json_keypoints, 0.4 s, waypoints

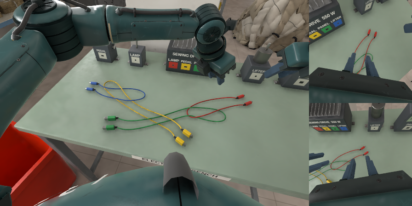R 499 -295 1011, 50 7 -86, 15 -99 0, 30. L 516 -143 968, 30 -40 -87, -80 -60 0, 30. Base. Head 7 48. Camera 108 10 1274, 66 8 -74, 12 -99 0
{"right": {"points": [438.3, -303.9, 1114.1, 494.9, -270.5, 1010.6, 502.2, -320.4, 1010.8]}, "left": {"points": [480.5, -95.2, 1072.4, 496.3, -157.6, 968.1, 536.0, -127.9, 968.1]}, "base": [0.0, 0.0, 0.000], "head": [0.122, 0.839]}

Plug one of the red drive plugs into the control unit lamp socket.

{"right": {"points": [437.7, -303.9, 1114.1, 494.6, -270.5, 1010.7, 501.9, -320.4, 1011.0]}, "left": {"points": [480.1, -95.1, 1072.5, 496.0, -157.6, 968.3, 535.7, -127.9, 968.3]}, "base": [48.3, -53.8, -0.073]}
